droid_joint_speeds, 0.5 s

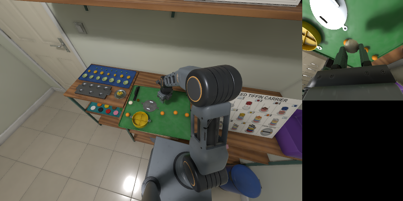R joints -27 28 110 0 42 -27, 445 200 137, 1 1 -100, 81 -59 0, 33. Torso joints 547. Base. Head 14 55. Camera 9 184 744, 55 14 -82, 25 -97 0

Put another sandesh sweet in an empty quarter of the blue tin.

[0.60, 0.12, -0.43, -0.01, 0.30, -0.73, 0.67, 0.000, 0.000, 0.000, 0.000, 0.00, 0.00]
